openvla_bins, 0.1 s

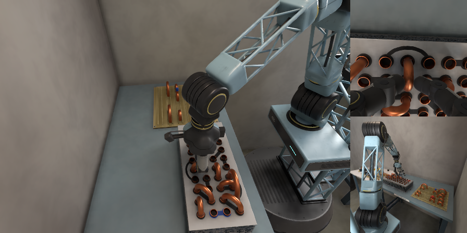R 78 143 670, 3 70 72, -7 -71 70, 11, tips 0 -17 175, 30 96 176, 0 17 178, -30 94 176. Base. Camera 694, -5 -75 -66

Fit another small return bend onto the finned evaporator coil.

126 115 126 128 127 127 35 128 125 128 128 133 125 128 131 128 128 134 125 128 128 128
